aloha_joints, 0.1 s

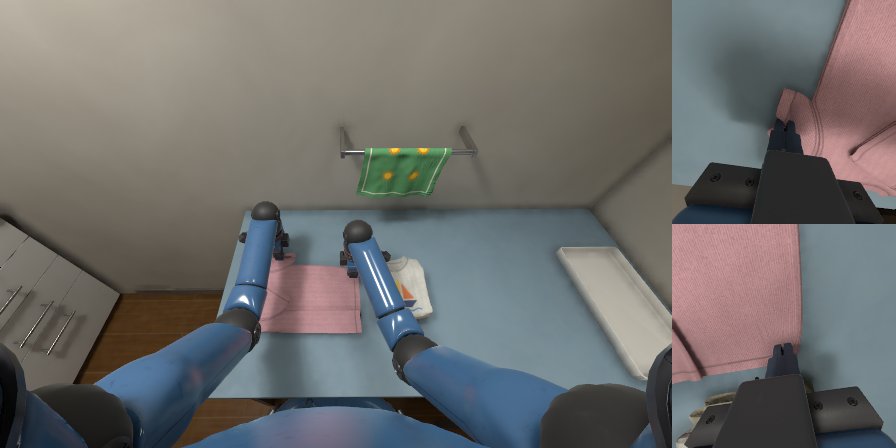R joints -20 18 83 0 -101 -70, 518 -58 15, 0 0 -100, 100 0 0, 2. L joints -2 25 73 0 -98 -88, 585 198 15, 0 0 -100, -100 0 0, 3. Torso joints 681. Base. Head 0 52. Camera 104 0 801, 62 0 -78, 0 -100 0
[-0.034, 0.437, 1.268, 0.002, -1.706, -1.537, 0.03, -0.346, 0.315, 1.452, 0.000, -1.768, -1.224, 0.02, 0.681, 0.000, 0.000, 0.000, 0.001, 0.901]

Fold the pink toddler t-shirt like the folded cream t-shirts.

[-0.035, 0.426, 1.297, 0.002, -1.719, -1.536, 0.00, -0.346, 0.307, 1.465, -0.001, -1.768, -1.224, 0.04, 0.681, 0.000, 0.000, 0.000, 0.001, 0.904]
